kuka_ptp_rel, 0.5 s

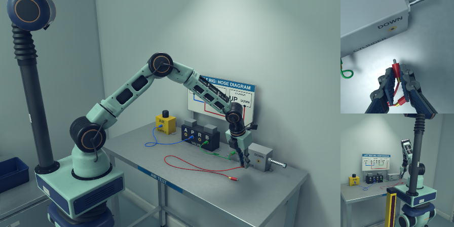R joints 15 49 -25 85 45 38 -56, 606 -313 68, 33 -5 -94, -13 -99 0, 12. Torso joints 418. Base. Camera -440 -867 738, 67 65 -35, 69 -72 -2

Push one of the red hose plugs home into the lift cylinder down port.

PTP_REL {A1 2.73, A2 1.30, A3 1.96, A4 -3.08, A5 -0.96, A6 2.64, A7 -5.58}
GRIP(0.0)
